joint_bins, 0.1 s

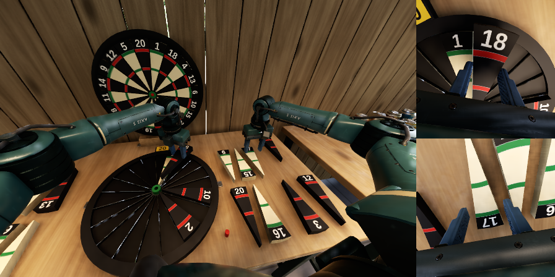R joints 81 62 -83 86 -94 89 -146, 494 -386 867, 0 0 -100, 17 99 0, 57. L joints 92 -5 -96 50 -85 82 9, 557 -63 887, 5 -5 -100, -71 -70 0, 42. Torso joints 329. Base. Camera 112 -31 1273, 76 -28 -59, -34 -94 0

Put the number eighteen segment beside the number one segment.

128 128 128 129 127 129 129 131 128 128 128 128 128 128 128 83 128 128 128 128
